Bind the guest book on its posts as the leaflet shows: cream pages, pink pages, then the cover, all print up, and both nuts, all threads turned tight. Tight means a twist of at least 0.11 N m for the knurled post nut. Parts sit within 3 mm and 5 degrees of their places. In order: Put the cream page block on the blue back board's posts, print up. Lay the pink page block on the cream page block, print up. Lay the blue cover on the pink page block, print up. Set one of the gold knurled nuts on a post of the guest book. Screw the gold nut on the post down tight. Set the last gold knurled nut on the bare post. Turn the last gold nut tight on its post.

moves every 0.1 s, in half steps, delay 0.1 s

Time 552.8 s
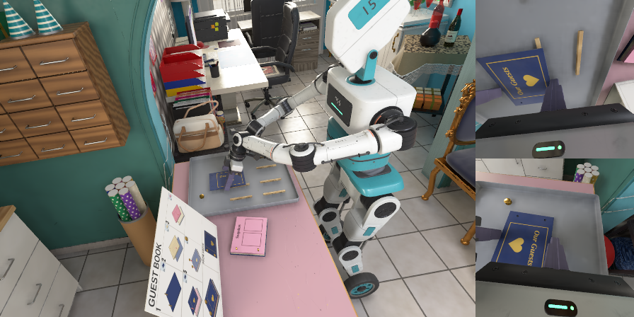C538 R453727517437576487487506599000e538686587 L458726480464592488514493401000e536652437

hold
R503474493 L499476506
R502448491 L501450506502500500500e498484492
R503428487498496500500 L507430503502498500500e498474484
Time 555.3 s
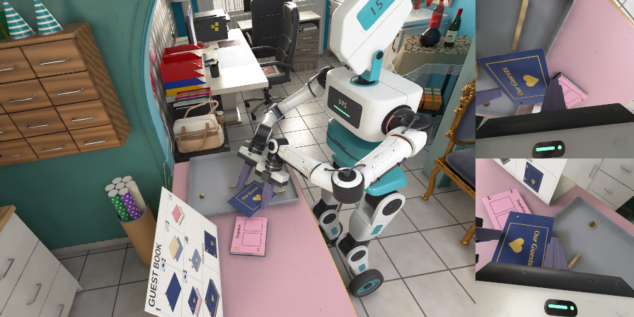C538 R475714463454577455429499570000e520682565 L502716437475593472572499431000e564649396

B497500550
B498500536
R505500497 L495498505 B499500519
R506500499
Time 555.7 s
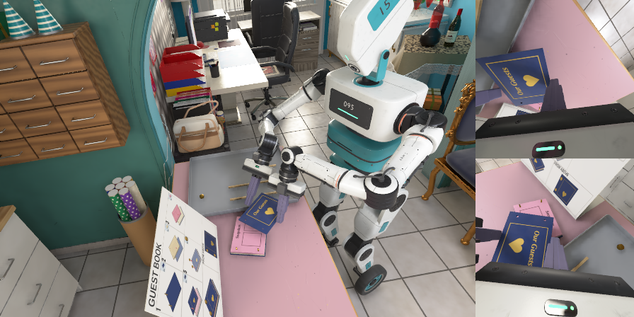C538 R484714441462577448418499558000e513682549 L515716420480593468583499444000e583649389

R506498501 L494496508
hold
hold
R505500495500496498500
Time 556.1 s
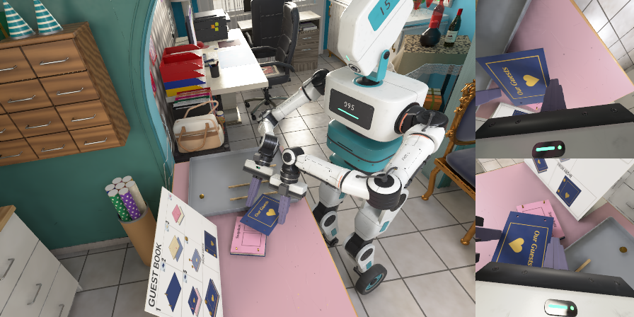C538 R484714442462577448418499558000e513682549 L515716420480593468583499444000e583649390

R499500488500490498500 L493498504502494501500
R492500481498484499500 L491500504502486501500
R485500473498476499500 L487500505500478502500
R480502466500468498500 L485500506500472502500
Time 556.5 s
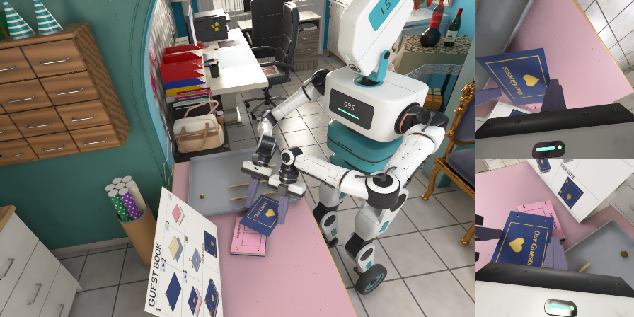C538 R483714440465577446415499553000e512681549 L514716420482593468586499449000e582650391

R478502460500466498500 L483500506500468502500
R478500458498466499500 L481500506500468502500
R480498459498466499500 L481498506501468504500
R484498465498468499500 L481498506501470504500
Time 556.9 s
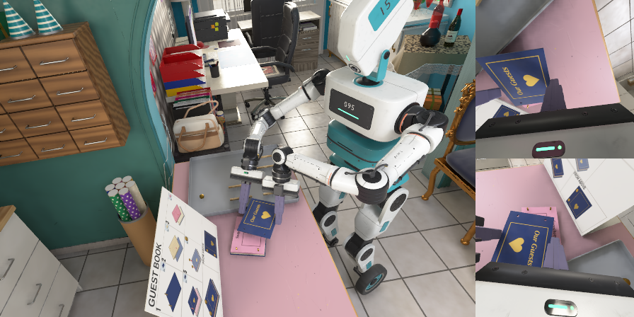C538 R476715433479577440405499532000e509676545 L512717421490593464595498469000e577650397

R491500471498474499500 L483498506500478502500
R497500478498482499500 L486498503500484502500
R503498487 L490498502
hold
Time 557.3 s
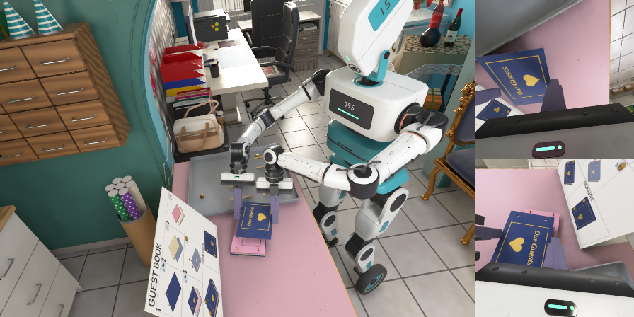C538 R472715427490577437401499515000e508673539 L509717421497593463599498487000e573651403

R507498496
hold
hold
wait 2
R501504485 L487500489
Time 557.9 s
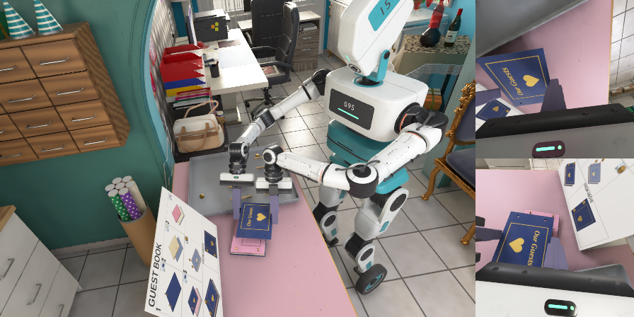C538 R472715427490577436401499514000e508673538 L509717421497593463599499487000e573651403

R489510472500496498500 L476504477
R483512463 L470508468500498502500
R483510461 L470508466
R486508464500498498500 L472506469
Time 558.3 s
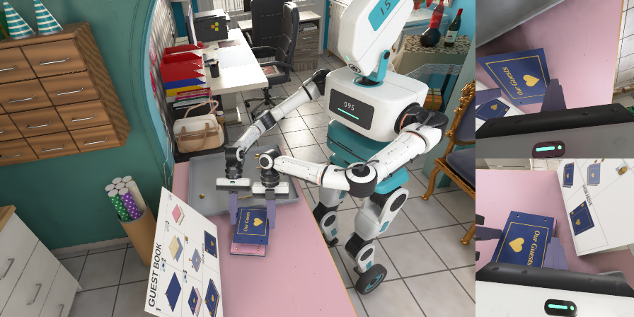C538 R467717420491577436401499513000e509671529 L504719415498593463599498489000e572651404

R491506471 L478504476499500504500
R498506484500498498500 L485506489
R504510493 L491508498
R505510497 L492508502500500502500
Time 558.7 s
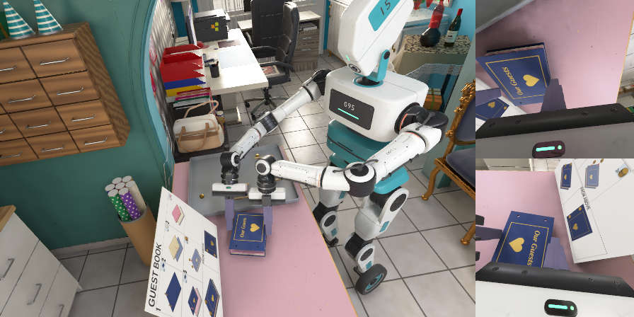C538 R465719417492577436401499512000e510669524 L502721412497593463599499489000e572651405

R508512498 L494508501
R508512498 L494510501
R508512498 L494508501
L494504501
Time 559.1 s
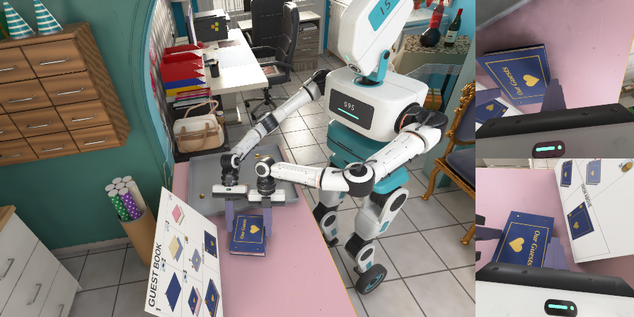C538 R465721417491577436401499512000e511670524 L502723412497593463599498489000e571652405

hold
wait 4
R509502496 L496498501
R509506496 L496502501
R508508498 L496506501
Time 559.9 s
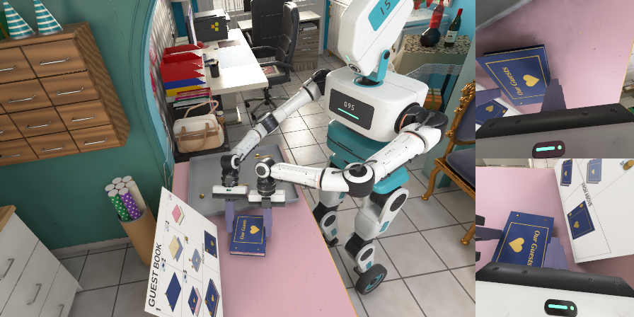C538 R465722417491577436401499512000e511670524 L502724412497593463599498489000e571653405

R508506498 L494504501
hold
hold
hold
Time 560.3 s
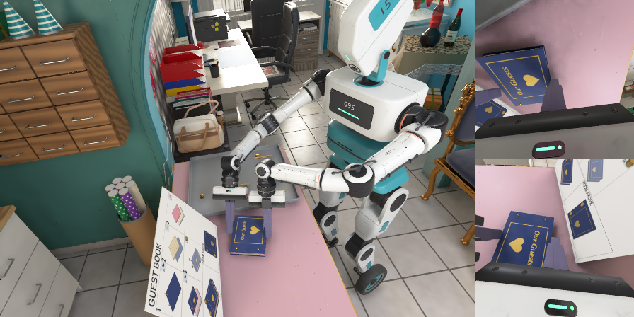C538 R465723417491577436401499512000e511670523 L502725412497593463599498489000e571653406

hold
R504500499 L498498500
R500500498 L502498500
R498500499500498498500 L505498497
R494498501 L507498496
L506500499
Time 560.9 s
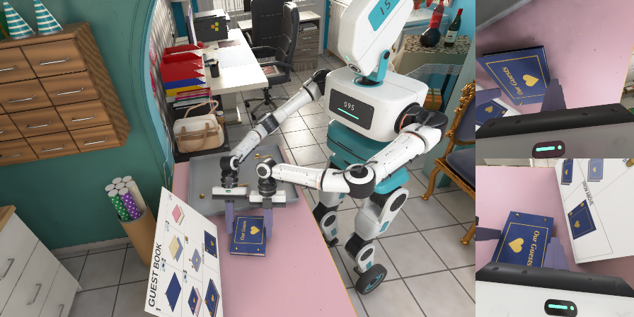C538 R465723417493577436401500511000e511670523 L503724412496593463599499489000e572653404

hold
hold
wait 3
L498500500
hold
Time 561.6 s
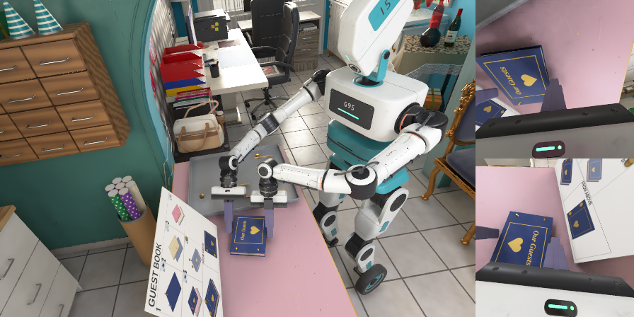C538 R464723417493577436401500511000e511670522 L503724412496593463599500489000e573653404

hold
hold
R500478500 L500474500
R501454504 L503450497500498502533
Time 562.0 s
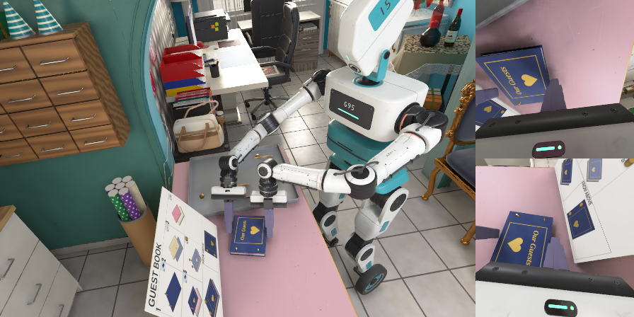C538 R464722417493577436401500511000e511670522 L503724412496593463599499489000e572653404

R503436514502500501500 L509434488499488506500
R507432529505500503500 L518436479501480512500
R512440553510500506500 L525448474502474516500
R517454574512500507500 L528466469502470516500e536502459
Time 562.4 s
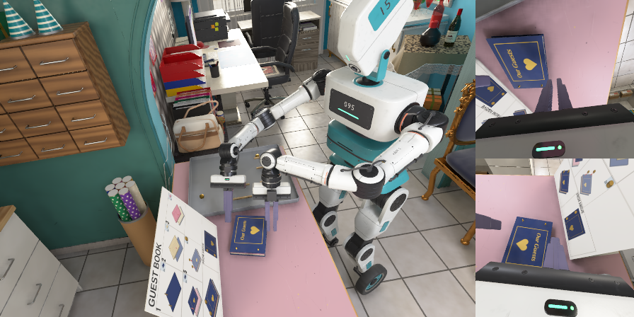C538 R465709422491578438401498512000e508666527 L506711409494593463600506499023e575647399

R521470590514500509500 L529480467504468518500e536508461
R523482599516502509500 L529490467504466518500
R526486601519502510500 L529492467502466518500
R526486603519500510500 L529496467502468518500
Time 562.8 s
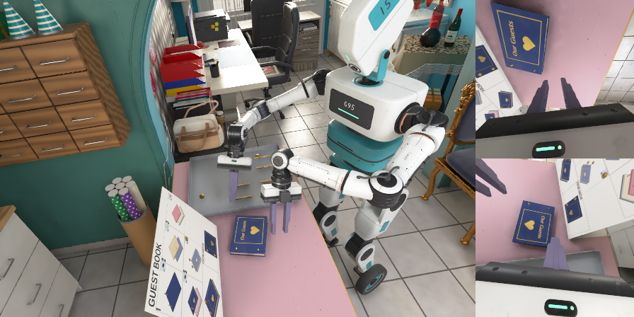C538 R470702441484583447401489512000e504664544 L512706402490592463595520524033e583648390

R526486603518500508500 L529496467504468518500
R524486603518500508500 L527496467504468518500
R524486601519500510500 L527496467504468518500
R524486601519500510500 L530498468506468519500
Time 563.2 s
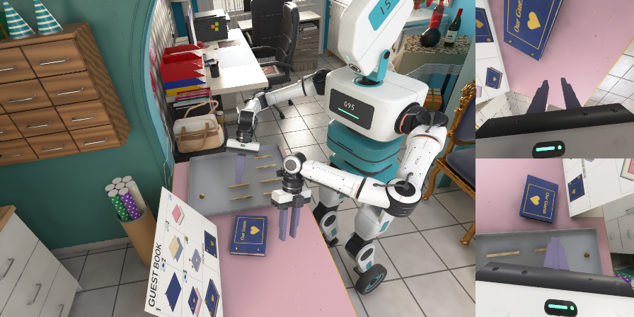C538 R475699464477588458403479511000e504661561 L518705394486592463583531546033e591649383

R524484603518500508500 L529498467506468519500
R524482603518500508500 L529496467506468517500
R524482603518500508500 L530498468508468515500
R526484601519500510500 L529498467508468515500
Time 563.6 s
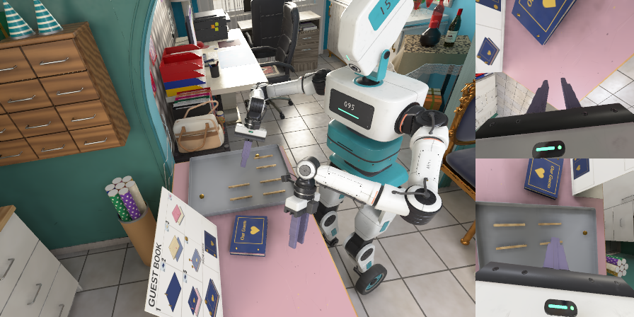C538 R482695489469591471405470508000e508655580 L525705386482592464562539568033e603652376

R525484597519502510500 L531500466509468514500
R521484590518502506500 L532500468509468514500
R516488570514500505500 L532500468509468514500
R511492549509500504500 L530502468511468512500
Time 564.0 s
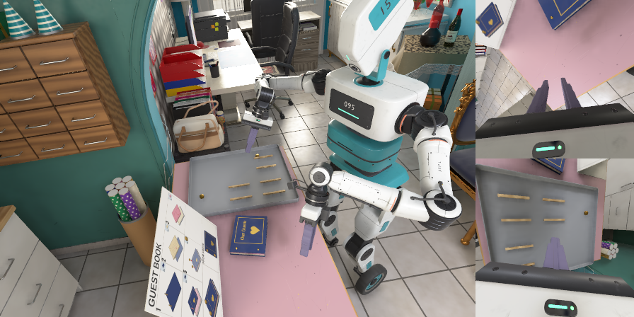C538 R486692506463591481407463505000e512650590 L531704380481592466541539582033e611653373

R506498525 L531502466511466510500
R500500508 L531502466511466510500
L532504468513466511500
R500500500502500500500 L532504468512466509500
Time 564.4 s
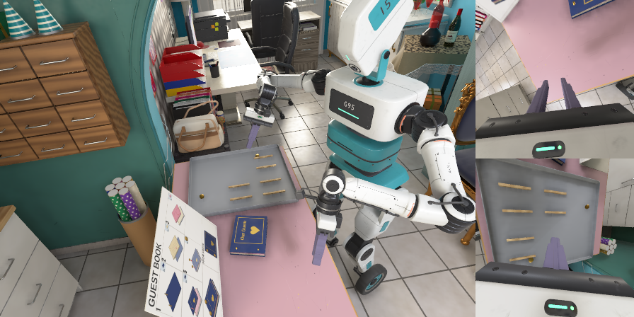C538 R487691511462591484408462504000e515648594 L538705373481593469516534593033e620653370

L532504468512466507500
L532504468512466507500
L532504468512466507500
L532504468512466507500
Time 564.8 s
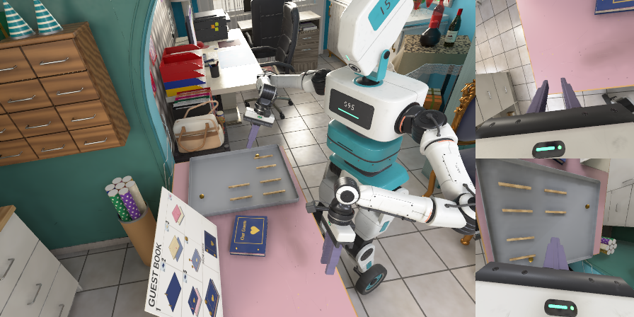C538 R487691511462591484407462504000e514649594 L546706365483595474486524596033e630653369

L532504468512466506500
L532506470514466505500
L532504468514466505500
L532506468511466504500
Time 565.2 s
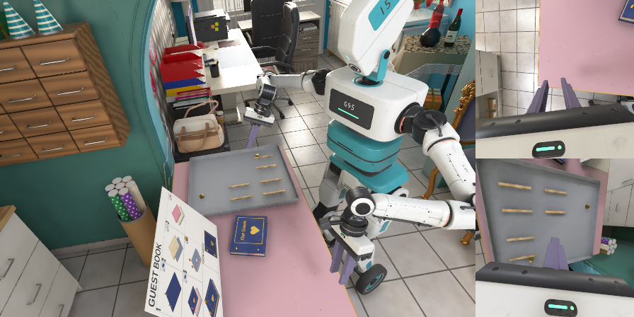C538 R487691510462591484407462504000e514649594 L551707359485596478464515592033e635653368

L532506468511464502500
L532506470513464501500
L534506470513466501500
L534506468510466500500
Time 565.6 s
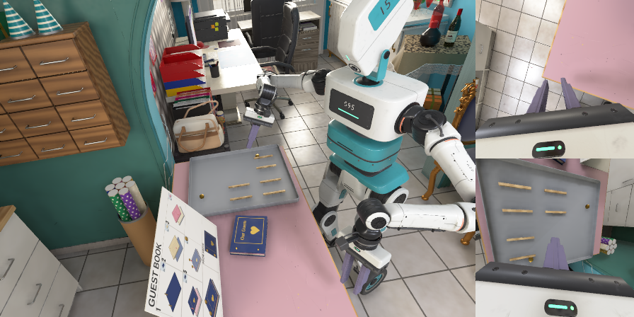C538 R487691510462591484407462504000e514649594 L558708352488598484440506580033e640652368

L532506470510464500500
L530506470510464500500
L532506470512464497500
L534506468512466497500
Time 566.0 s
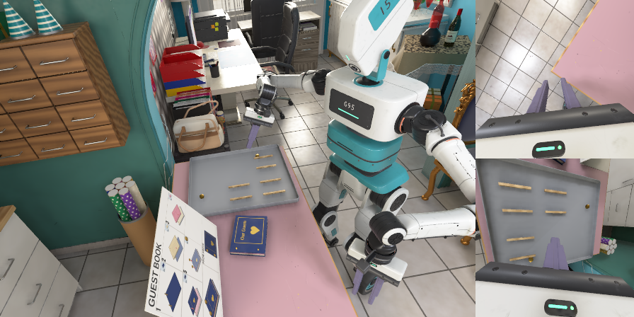C538 R487691511462591484407462504000e514649594 L565709345492599489421500561033e643652368

L532508470510466498500
L532508470509464496500
L531506472509466494500
L527506473507470496500
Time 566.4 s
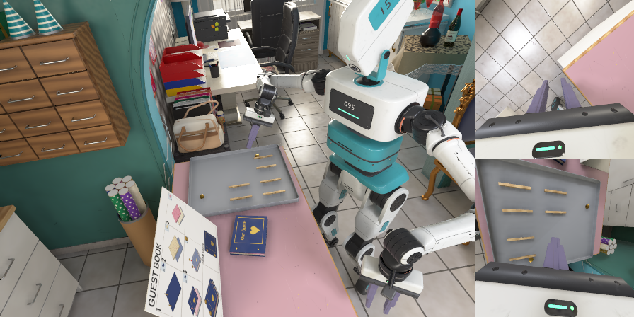C538 R487691510462591484407462504000e514649594 L573711338497600496407499538033e644651368

L522504479505476497500
L517502486503482497500
L507502494501492498500
hold
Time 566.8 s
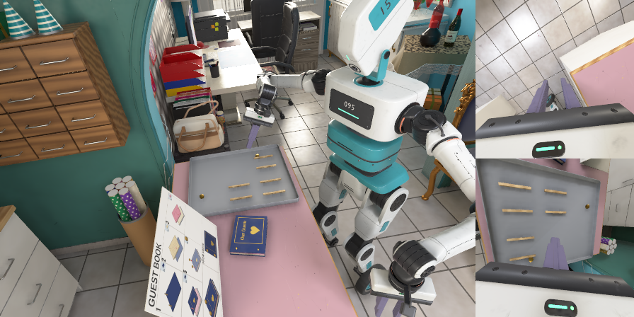C538 R487691510462591484407462504000e514649594 L577712334500600500402500522033e644651368

hold
hold
B500500498
B500500492
B500500484
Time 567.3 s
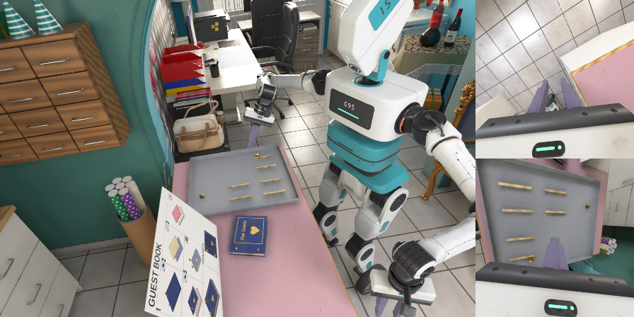C538 R487691511462591485408462504000e515649595 L576712334500600500403500523033e642651368

B500500476
L498500500 B500500468
R500500502 B500500461
L498498500 B500500453
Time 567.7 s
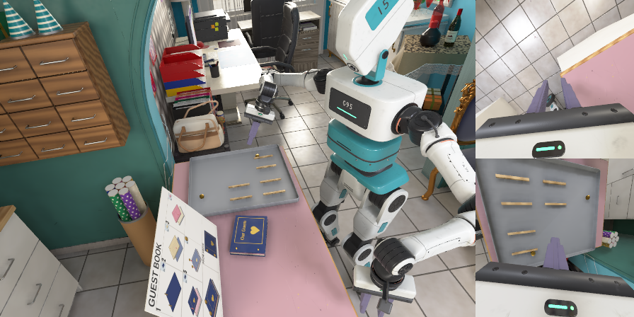C538 R488691522461591488408462511000e524648604 L562712338500600500405500531033e629651366

L498498500 B500500446
B500500440
B500500435
R500500502 L500500500 B500500431
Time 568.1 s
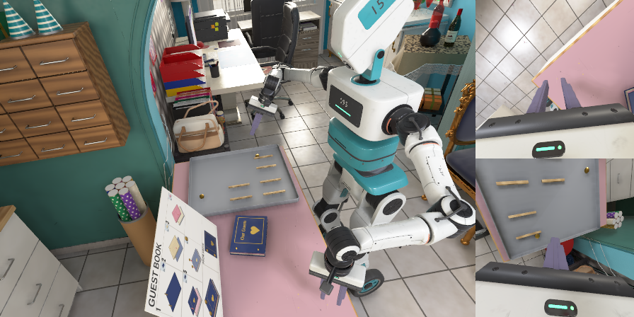C538 R492691540460591493411462525000e538648615 L539712348500600500410500544033e612651366

B500500426
B500500423
B500500420
R500500500500502500500 L498500500 B500500418
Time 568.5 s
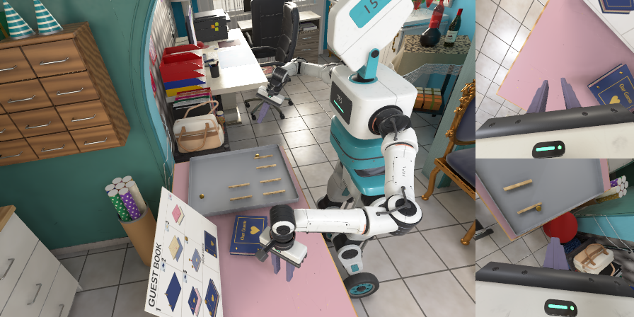C538 R506691571459591504420462546000e573648633 L503712373500600500424500565033e573652373

B500500417
B500500418
B500500419
B500500420
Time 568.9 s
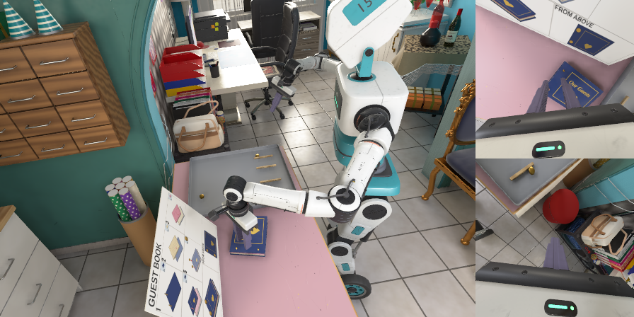C538 R523691593461591513432462563000e598648639 L477712401500600500440500580033e549652384

B500500423
B500500426
L502500500 B500500430
B500500435
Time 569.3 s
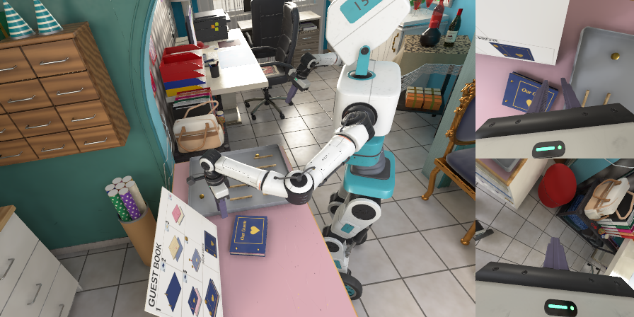C538 R547691613465591522449462577000e631648640 L457712437500600500461500592033e524652403

B500500441
L500500498 B500500447
B500500453
L500500498 B500500460
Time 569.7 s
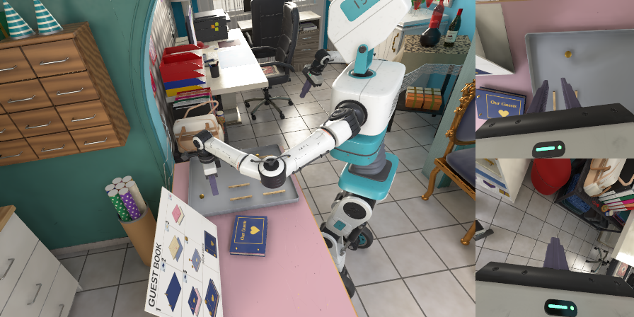C538 R569691624470591528464462585000e655648635 L448712468500600500478500598033e507652422

R498500499 B500500468
L500500498 B500500476
B500500484
R498500500500498500500 L499500496 B500500492
